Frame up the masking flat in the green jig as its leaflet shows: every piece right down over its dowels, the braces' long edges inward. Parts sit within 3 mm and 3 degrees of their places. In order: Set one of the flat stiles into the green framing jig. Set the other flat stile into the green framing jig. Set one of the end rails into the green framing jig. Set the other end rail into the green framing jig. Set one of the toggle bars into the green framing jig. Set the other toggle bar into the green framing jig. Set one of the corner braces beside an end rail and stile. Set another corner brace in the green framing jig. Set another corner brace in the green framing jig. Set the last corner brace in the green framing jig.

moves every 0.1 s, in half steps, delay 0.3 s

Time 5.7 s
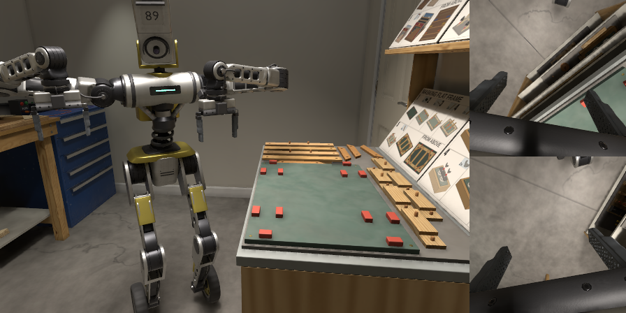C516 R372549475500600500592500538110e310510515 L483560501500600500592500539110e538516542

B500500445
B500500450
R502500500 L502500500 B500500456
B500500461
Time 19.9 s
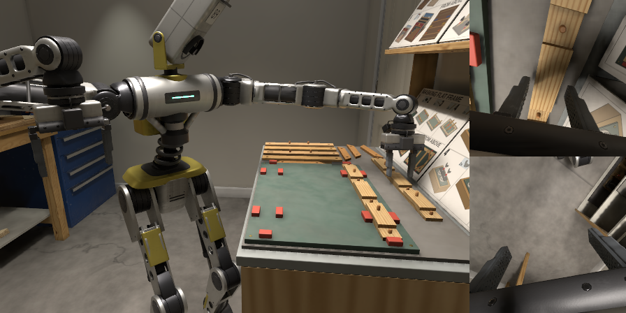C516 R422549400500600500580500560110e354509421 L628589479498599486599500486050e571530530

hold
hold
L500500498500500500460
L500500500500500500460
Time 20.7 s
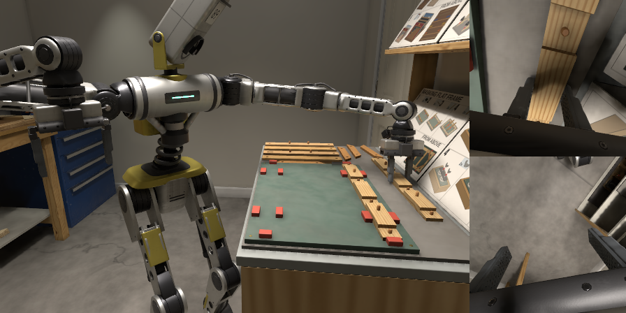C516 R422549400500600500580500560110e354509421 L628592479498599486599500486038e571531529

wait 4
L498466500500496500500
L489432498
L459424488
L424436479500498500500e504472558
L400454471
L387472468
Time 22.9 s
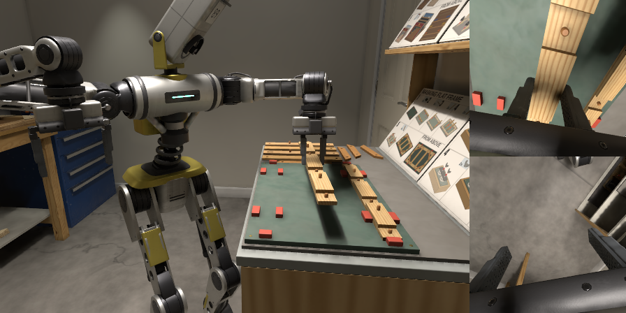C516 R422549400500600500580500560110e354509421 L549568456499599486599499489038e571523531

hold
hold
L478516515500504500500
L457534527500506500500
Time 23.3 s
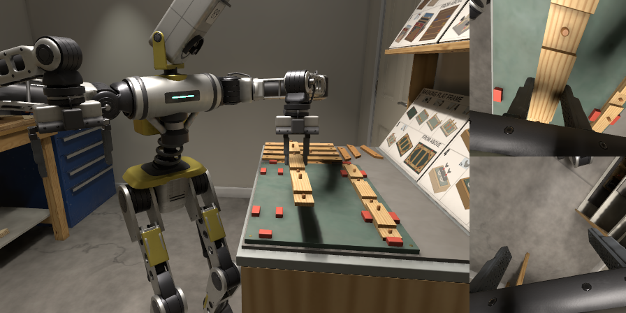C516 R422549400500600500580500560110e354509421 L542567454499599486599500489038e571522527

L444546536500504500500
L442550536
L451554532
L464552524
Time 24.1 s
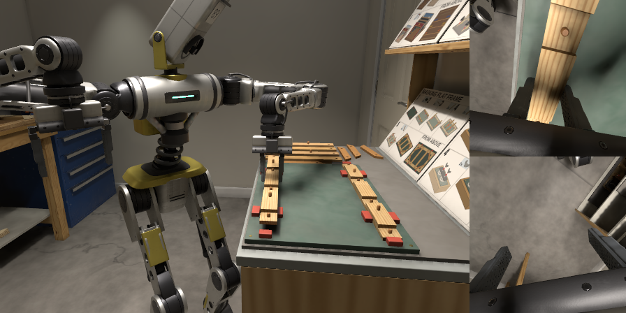C516 R422549400500600500580500560110e354509421 L526584464498599486599500486038e571529529

L500510500
L500510500
L500510500
L500510500
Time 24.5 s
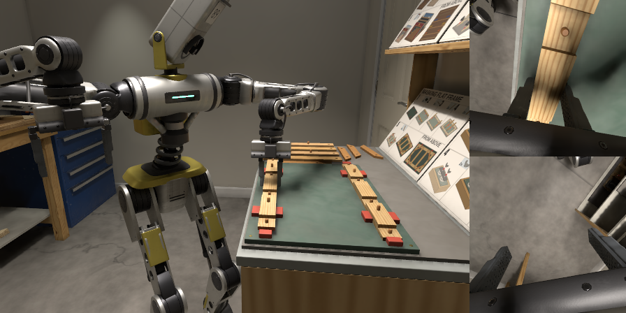C516 R422549400500600500580500560110e354509421 L526587464498599486599500486038e571531529

hold
hold
L500500500
hold
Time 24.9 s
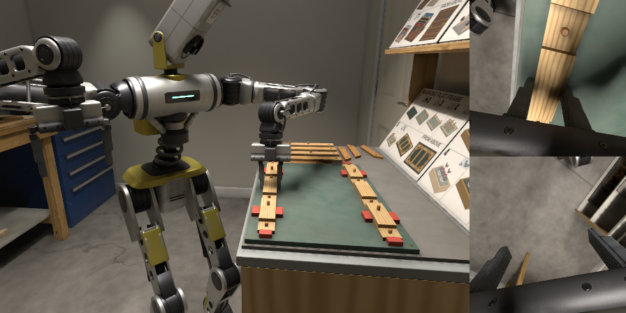C516 R422549400500600500580500560110e354509421 L526588464498599486599500486038e571532529

hold
hold
L500500500500500500510
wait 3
L502488502
L506456507500498500500
L521436524502492500500
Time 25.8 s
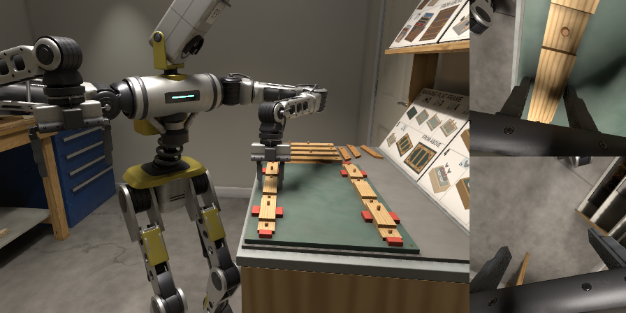C516 R422549400500600500580500560110e354509421 L526588464498599486599500486048e571532529

L550446557504480499500
L573466585506468501503
L580484600508462500500
L577496605508460500500
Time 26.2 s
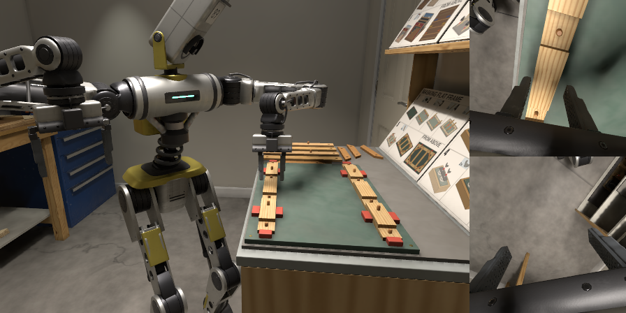C516 R422549400500600500580500560110e354509421 L530579467499599487600500490048e572527537

L573500608509458502500
L570500612509456502500
L564500615509456502500
L559502617509456502500
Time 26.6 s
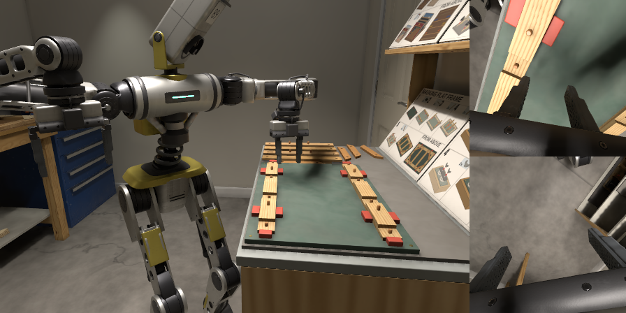C516 R422549400500600500580500560110e354509421 L547575490502600492598500519051e566524567

L555502617509454502500e423492593
L549500621509452504500e418496580
L543500622507452505500e416498570
L537500623507454505500
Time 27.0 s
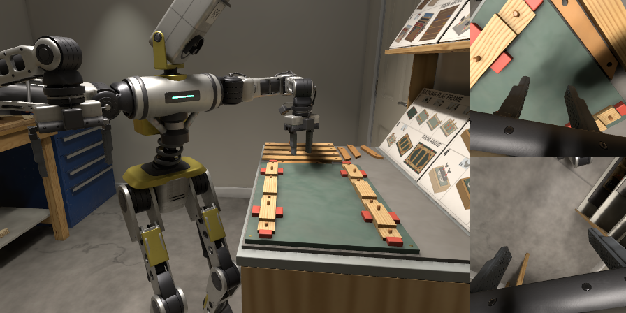C516 R422549400500600500580500560110e354509421 L560576515501600498586500551051e549521590

L533500624507456507500
L528500627506456507500
L522500626505456505500
L516500627505458505500e439498523
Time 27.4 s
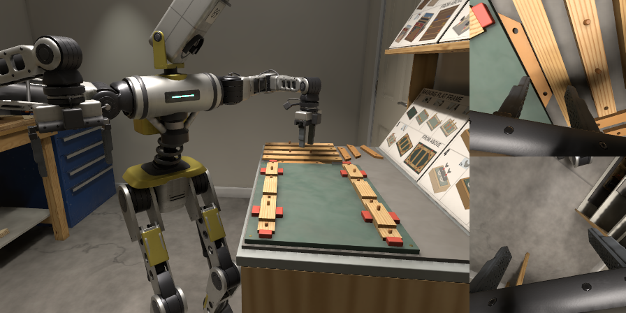C516 R422549400500600500580500560110e354509421 L569576543496600503562500578051e531520603

L512500628504460507500
L508500621503464505500
L505500605503472504500
L501500577503480504500
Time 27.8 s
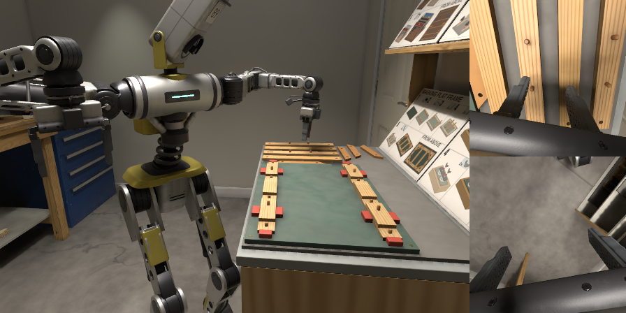C516 R422549400500600500580500560110e354509421 L574575571490599503534500594051e517519609

L499500537
L500500508
hold
L502500498500500500500
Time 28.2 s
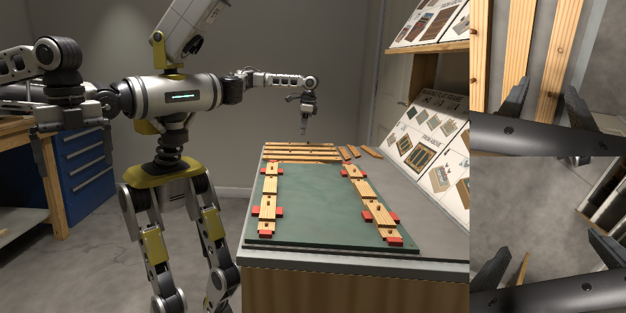C516 R422549400500600500580500560110e354509421 L574575591486599502515500599051e512517610

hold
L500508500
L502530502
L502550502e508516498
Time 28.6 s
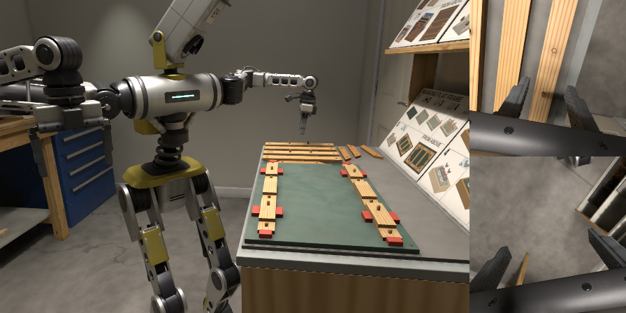C516 R422549400500600500580500560110e354509421 L574575591486599502515500599051e512517610

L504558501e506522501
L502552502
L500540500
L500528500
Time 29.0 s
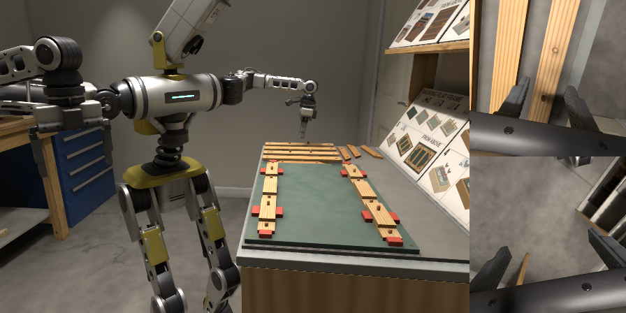C516 R422549400500600500580500560110e354509421 L575585592486599502515500599051e514520610

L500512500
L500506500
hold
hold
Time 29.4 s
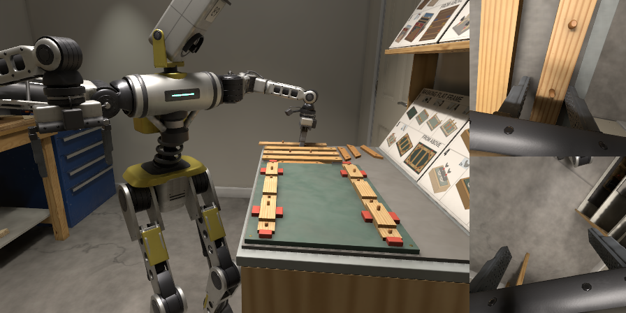C516 R422549400500600500580500560110e354508421 L575591592486599502515500599051e514522610

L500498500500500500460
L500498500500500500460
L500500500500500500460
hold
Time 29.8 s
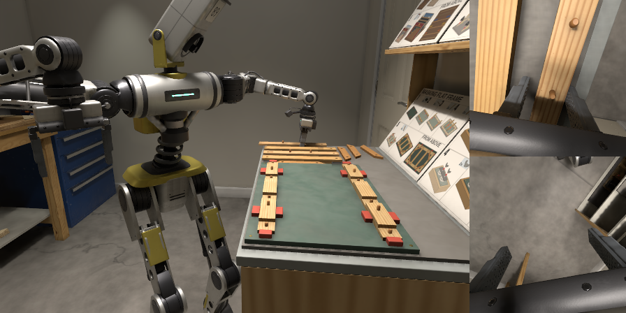C516 R422549400500600500580500560110e354508421 L575591592486599502515500599051e514522610

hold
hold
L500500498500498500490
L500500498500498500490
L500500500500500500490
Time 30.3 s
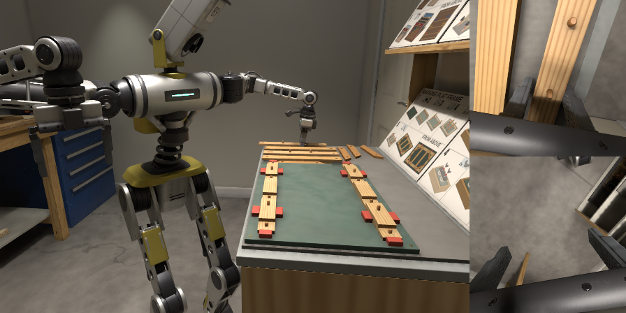C516 R422549400500600500580500560110e354508421 L575591592486599502515500599038e515522610

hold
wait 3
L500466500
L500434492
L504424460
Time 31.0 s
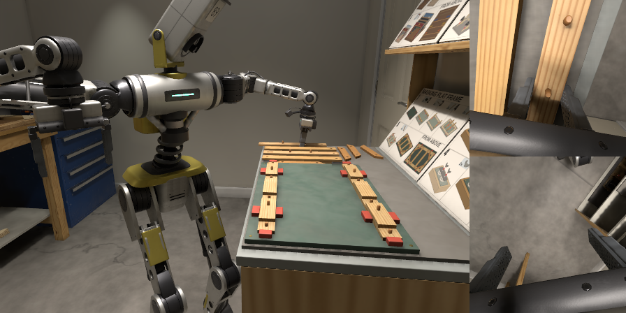C516 R422549400500600500580500560110e354508421 L575591591486599502514500599038e515522610

L507434425
L512458398500500500500e546498486
L513482385500498498500e558510482
L512496379499496496500
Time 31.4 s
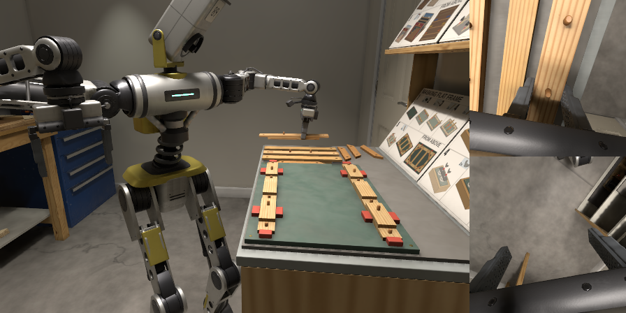C516 R422549400500600500580500560110e354508421 L576577583487599502514500599038e516517609

L512500379499496496500
L512500381
L514498381
L514500381e584512440
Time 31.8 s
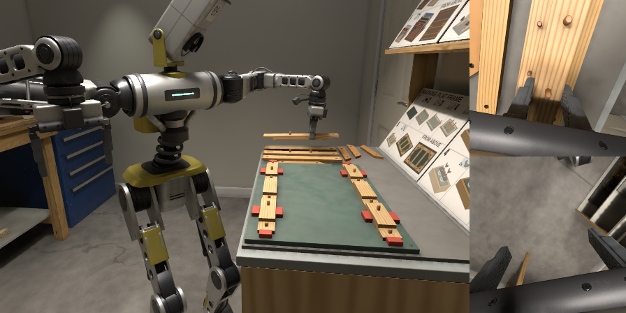C516 R422549400500600500580500560110e354508421 L579575557489599502512499599038e531519604

L513500383
L510498398
L506500421
L505500456
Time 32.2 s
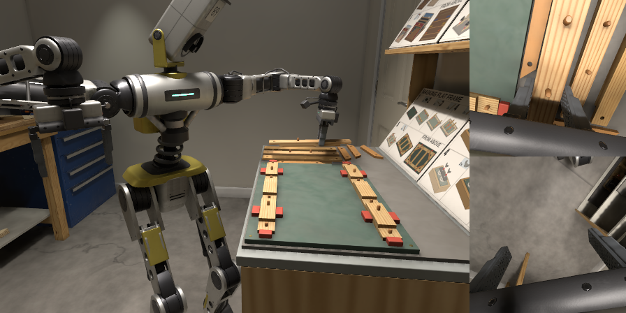C516 R422549400500600500580500560110e354508421 L582575531489599502512499599038e549520591

hold
L500498500
hold
L498502498
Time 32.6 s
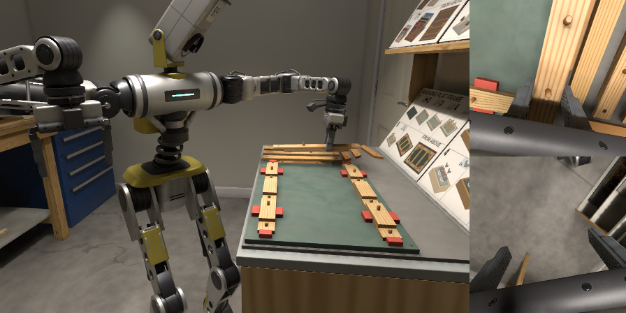C516 R422549400500600500580500560110e354508421 L583575519489599502512499599038e556521583

L487516484500504500500
L474530471500506500500
L472542471
L479546478
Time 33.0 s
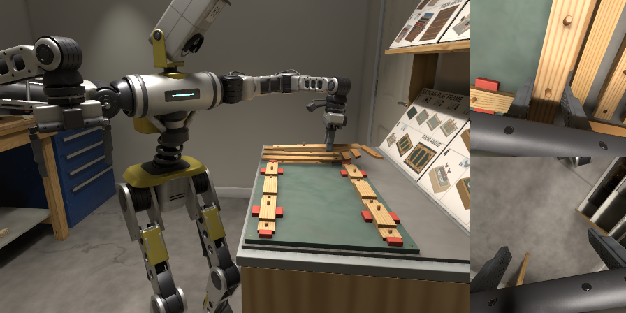C516 R422549400500600500580500560110e354508421 L582576518489599502513500599038e557521582

L489534488
L495518495
L498512500
L500512502
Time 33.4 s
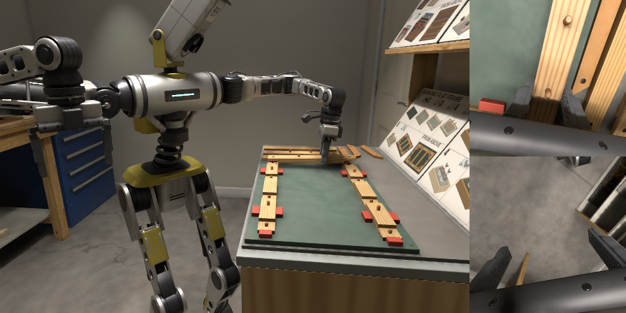C516 R422549400500600500580500560110e354508421 L577585513489599502514499599038e559522579

L502514500
L500512500
L500508500
hold
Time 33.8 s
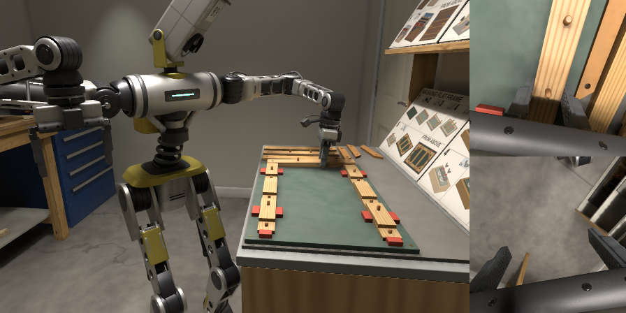C516 R422549400500600500580500560110e354508421 L577588513489599502514499599038e559522579

hold
hold
L500500500500500498510
hold
hold
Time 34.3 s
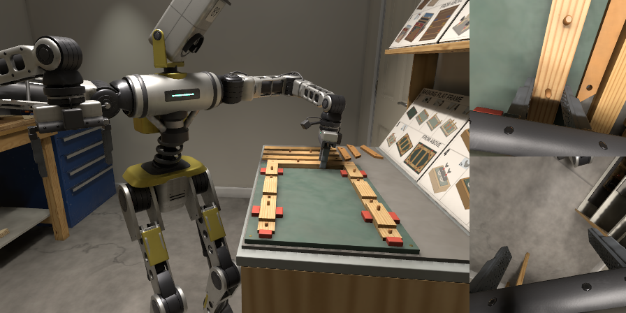C516 R422549400500600500580500560110e354508421 L577589513489599502515499599038e559522579

hold
L500484502
L499454504500500498500
L493440526499500494500
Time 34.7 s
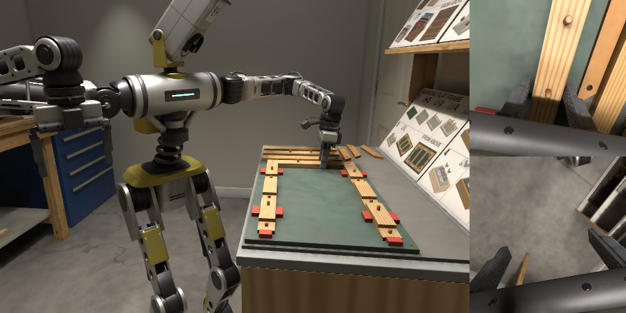C516 R422549400500600500580500560110e354508421 L577589513489599502515499599048e559522579

L485446564498500490500
L479464596497500486503e420492588
L477482607496500482500
L475496609496500482500
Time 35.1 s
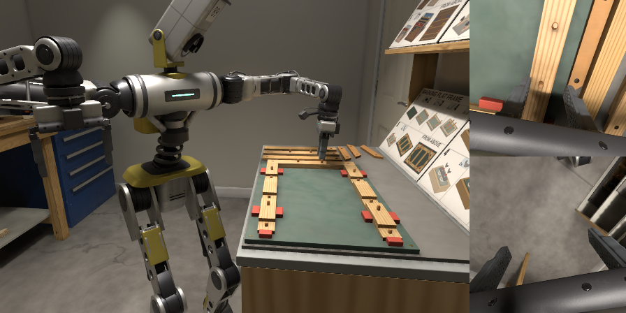C516 R422549400500600500580500560110e354508421 L575578520494600501515500599048e553520587

L474500611498500482500
L476500601499500484500e372498555
L481500586500500488500e391506535
L487500558499500494500
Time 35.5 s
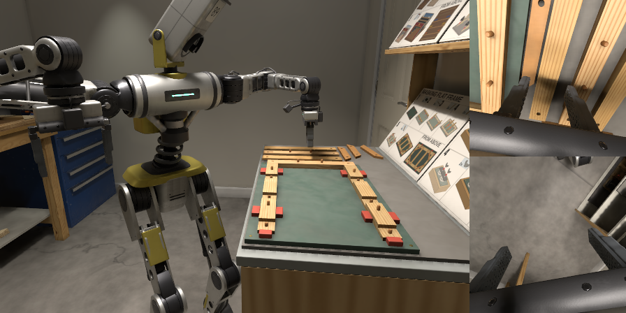C516 R422549400500600500580500560110e354508421 L570575544508600499515500599051e527518606

L495500526500500498500
hold
hold
hold
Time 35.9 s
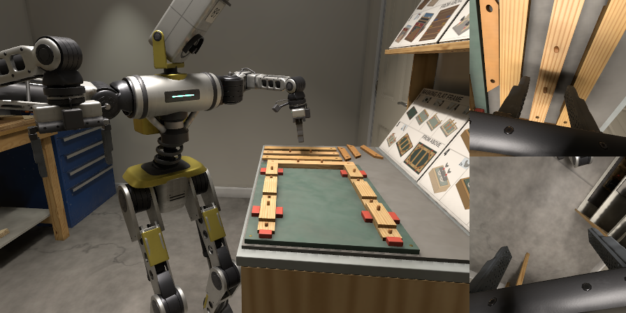C516 R422549400500600500580500560110e354508421 L567575557514599498515500599051e509519611

L500522500
L500546500
L502558500
L502556500e508510500
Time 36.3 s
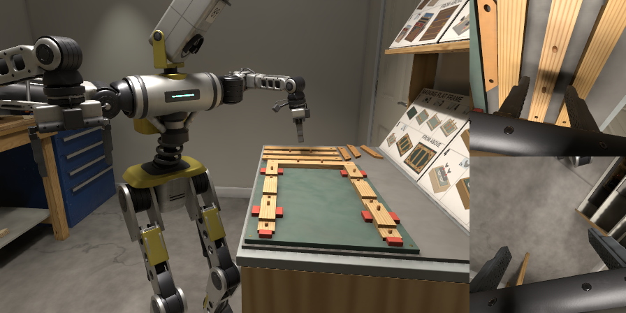C516 R422549400500600500580500560110e354508421 L567577557514599498515500599051e510519611

L500544500
L498530500
L498516500
L500506500
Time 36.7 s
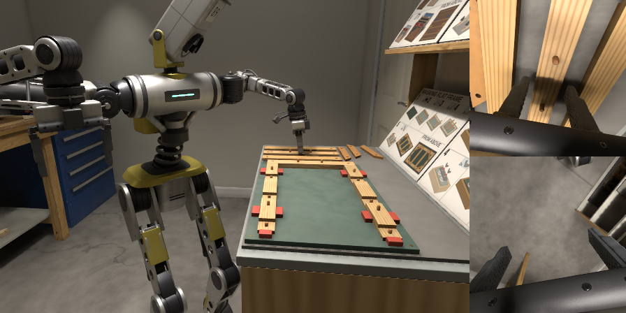C516 R422549400500600500580500560110e354508421 L567589557514599498515500599051e512520610

hold
hold
L500500500500500500460
L500500500500500500460
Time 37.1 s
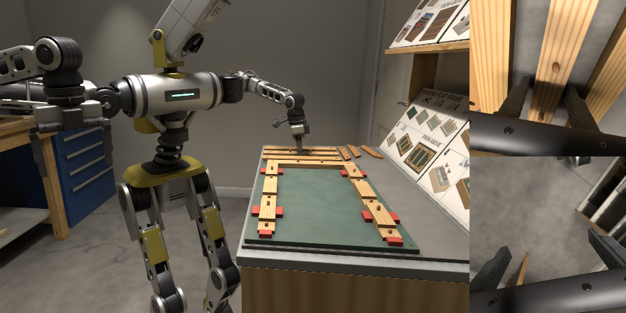C516 R422549400500600500580500560110e354508421 L567591557514599498515500599051e512520610

L500500500500500500460
L500500500500500500490
L500500500500500500490
L500500500500500500490
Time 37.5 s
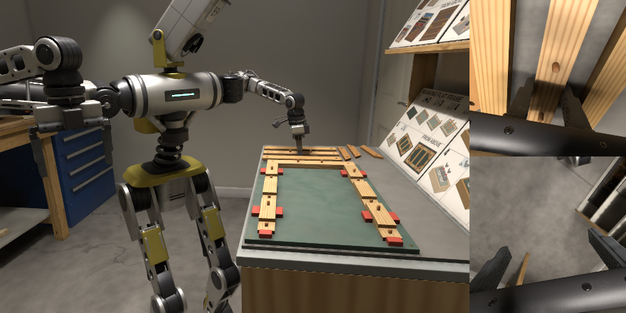C516 R422549400500600500580500560110e354508421 L567591557514599498515500599038e512520610

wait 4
L500466500
L503434493e492498502
L512426461
L526436425
L533458401
L533480389
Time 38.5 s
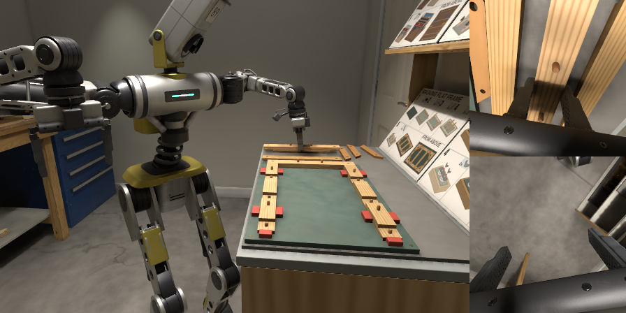C516 R422549400500600500580500560110e354509421 L568580554514599498515500599038e514520610

L527494384
L523500381
L518500380500504498500
L514498381500506500500
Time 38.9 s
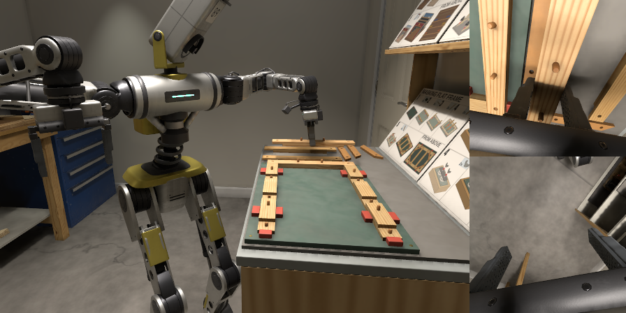C516 R422549400500600500580500560110e354508421 L575574530513599498515500599038e540519598

L506498380
L500500380e565506391
L496500380e555500389
L488500382e542500387
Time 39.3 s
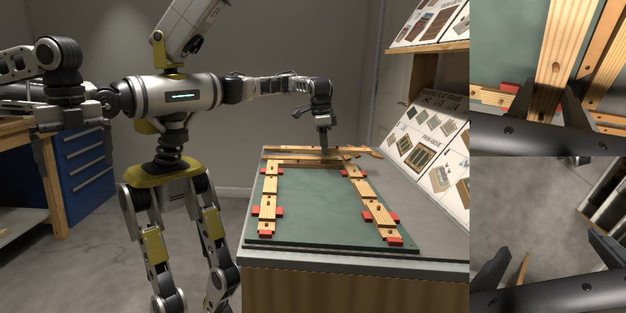C516 R422549400500600500580500560110e354508421 L578574504513599498517499599038e561523576

L482498381
L476498382
L468498384498502498500
L463500387
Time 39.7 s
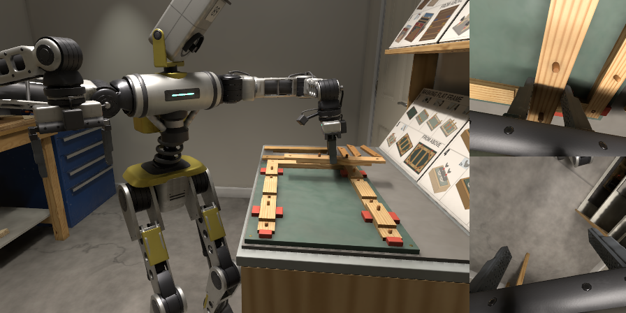C516 R422549400500600500580500560110e354508421 L575574474513599498517499599038e571523550

L457500388
Re500500500 L451500390e479496388
L445500393e471490390
L442498396
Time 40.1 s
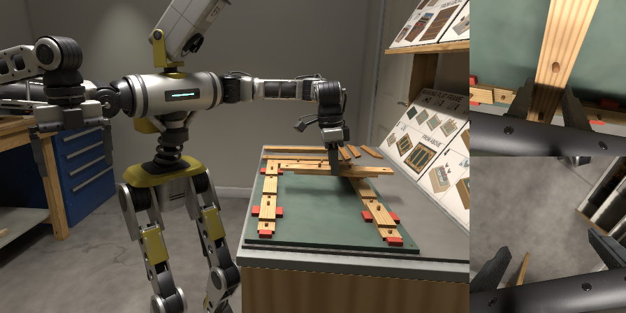C516 R422549400500600500580500560110e354508421 L568574452513599498517500598038e571524525

L436498399
L433498401
L427500405
L426500409
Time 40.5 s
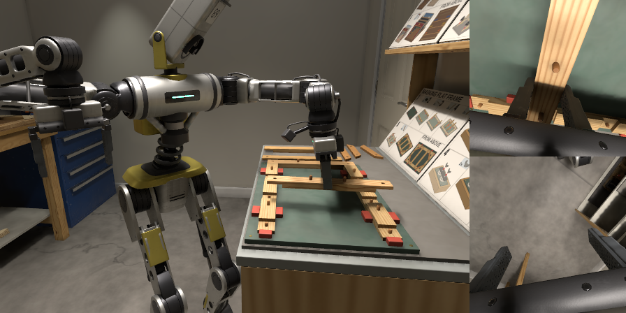C516 R422549400500600500580500560110e354509421 L555574429513599498517500598038e562523501

L433498424
L447498441e437494443
L471498467e465488470
Le490494492
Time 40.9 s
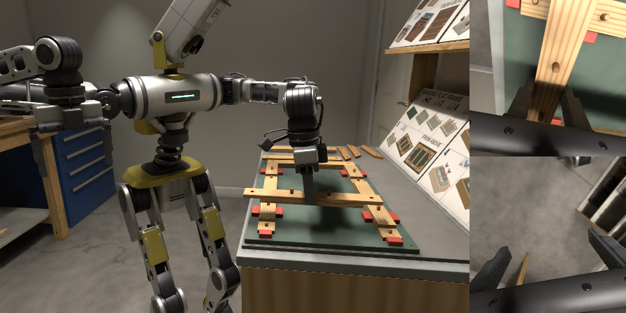C516 R422549400500600500580500560110e354509421 L539574409513599498518499598038e546523481

hold
hold
L500500500
hold
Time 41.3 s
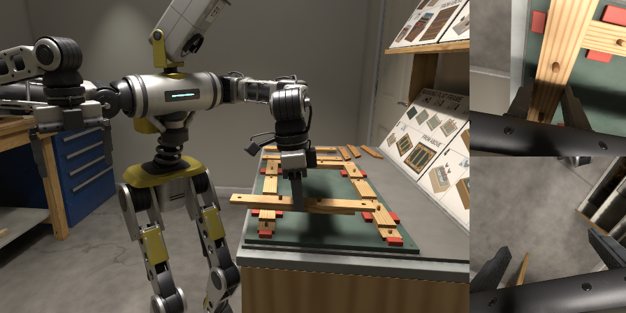C516 R422549400500600500580500560110e354508421 L535574405513599497518500598038e542522478

L518508496500498500500
L549520492500494500500
L565536489
L563550489
L544546493
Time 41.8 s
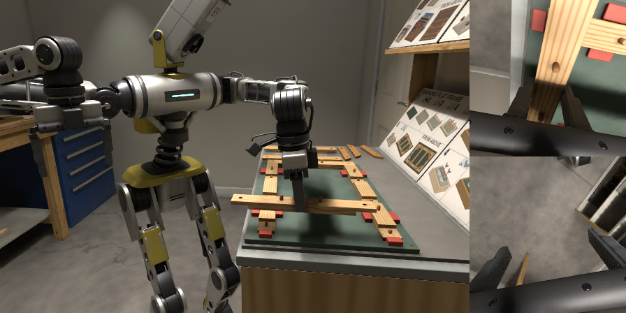C516 R422549400500600500580500560110e354508421 L538576405513599498517500599038e541523477

L520526498
L504514499
L500512500
L500514500
